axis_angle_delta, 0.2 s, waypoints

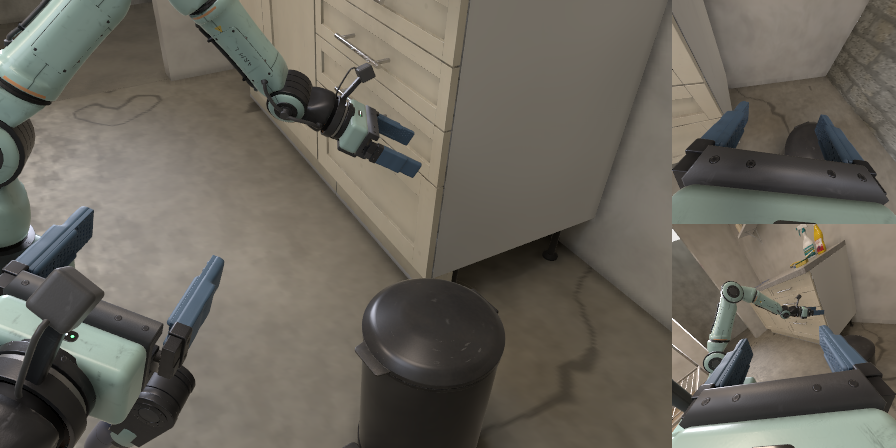R 373 -79 858, -10 99 -7, 96 8 -28, 94. L 457 522 614, 84 28 -46, 32 -95 1, 94. Camera 615 -356 1155, -24 74 -62, 95 31 0

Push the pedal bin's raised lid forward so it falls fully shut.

right position: 0.1 0.0 0.0
left position: -0.1 -0.1 0.1; rotation: -0.23 0.75 -0.62 0.1
